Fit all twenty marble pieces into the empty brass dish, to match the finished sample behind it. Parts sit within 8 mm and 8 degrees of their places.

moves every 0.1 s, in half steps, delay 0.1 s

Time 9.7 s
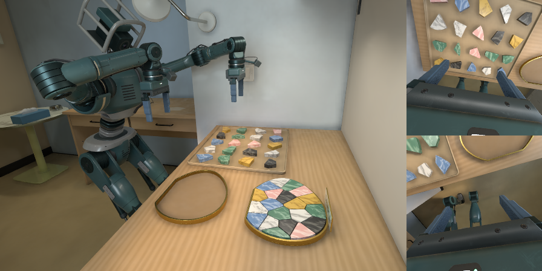C520 R454552458500600500462500407110e398510409 L531552507500600500462500408110e495508572

hold
B501498498
B504494493
B507489486
B511483479
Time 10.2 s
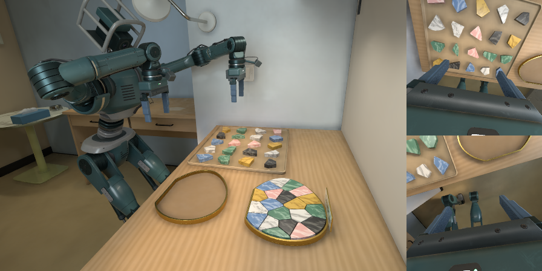C520 R452552454500600499460500408110e396510406 L531552501500600500460500408110e496508567

B514477472
B517473467
B519470463
B520467460
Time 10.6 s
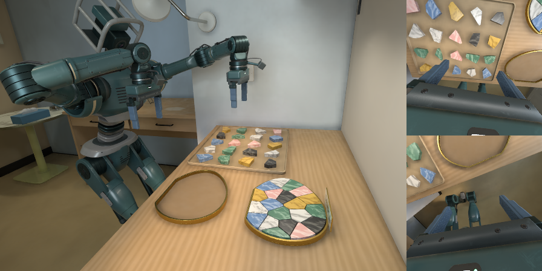C520 R446552435500600500451500413110e385510393 L528552473500600500451500413110e500508542

B521465457
B522464456
B522464456
B521466458
